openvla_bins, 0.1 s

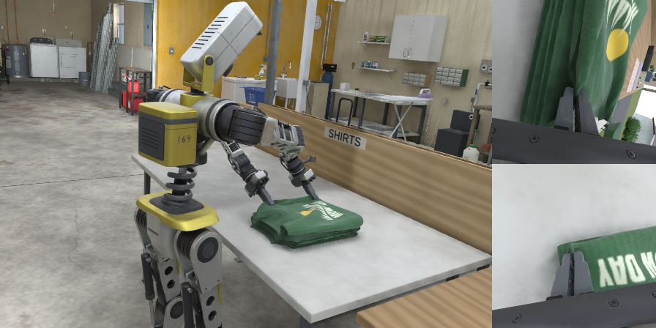R 281 135 1793, 51 83 23, 51 -8 -86, 4. L 95 155 1679, 55 77 -33, 38 -58 -72, 5. Base. Camera 1465, 8 -96 -27

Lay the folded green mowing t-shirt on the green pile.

128 128 128 128 127 129 0 128 129 129 128 128 128 0 128 128 128
